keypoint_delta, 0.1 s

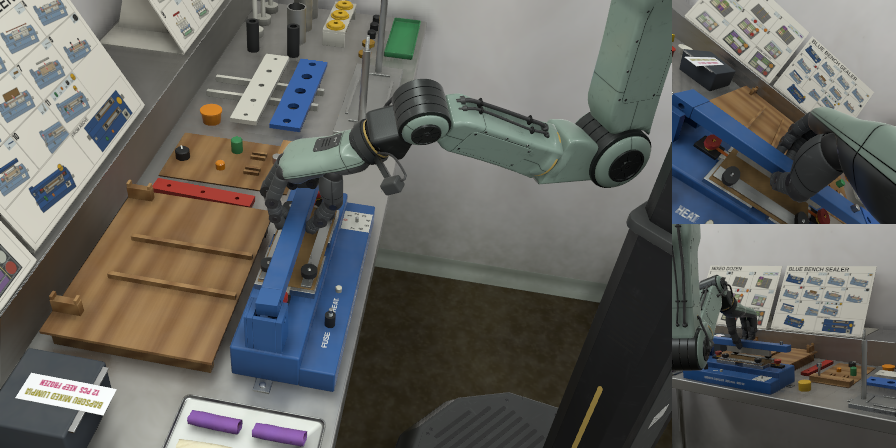R -29 721 857, -18 98 4, -97 -19 17, 25, tips 19 33 148, 30 77 149, 8 77 149, -14 52 68. Base. Camera 855, 3 65 76, 100 -4 0

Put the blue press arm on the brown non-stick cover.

R508509498476496504505499499t502527491i498488496m499488495r500500500
